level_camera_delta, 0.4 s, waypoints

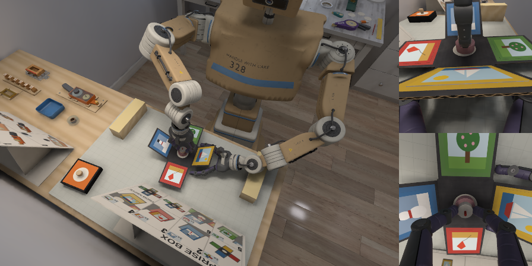R -53 759 412, 0 100 0, 95 0 -32, 22, tips 0 -19 146, 0 19 147. L 11 803 389, -86 42 29, 31 -1 95, 118, tips 0 68 146, 0 -66 147. Base. Camera 831, 2 84 54, 100 -2 0

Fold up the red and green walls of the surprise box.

R499503501500500500485t500506498i500490497 L476503508500501500501i500500500 B500500500
